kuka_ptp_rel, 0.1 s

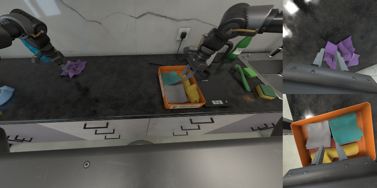R joints 117 45 -120 105 -62 26 61, 510 -285 116, -6 27 -96, 100 1 -6, 37. L joints 106 33 -132 48 -69 29 -116, 657 494 78, 8 2 -100, 68 73 7, 36. Torso joints 688. Base. Head -3 56. Camera 121 -3 522, 56 -3 -83, -5 -100 0

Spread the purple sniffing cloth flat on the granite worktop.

R: PTP_REL {A1 0.01, A2 -0.04, A3 0.02, A4 0.03, A5 0.00, A6 -0.01, A7 0.06}
L: PTP_REL {A1 -0.43, A2 -0.35, A3 -1.05, A4 -0.67, A5 0.77, A6 1.12, A7 -2.36}
